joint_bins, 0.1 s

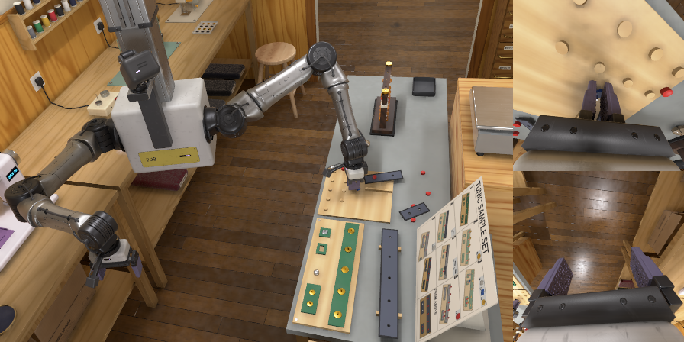R joints 98 21 -87 83 97 -97 62, 576 -71 237, 0 0 -100, 0 -100 0, 94. L joints 47 124 -95 115 97 -44 -99, 117 644 31, 0 0 -100, -100 -7 0, 11. Torso joints 237. Base. Camera 1348 426 1243, -74 -8 -66, 1 99 -12

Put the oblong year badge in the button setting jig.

128 128 128 128 128 128 128 255 128 127 127 127 128 129 128 30 128 128 128 128
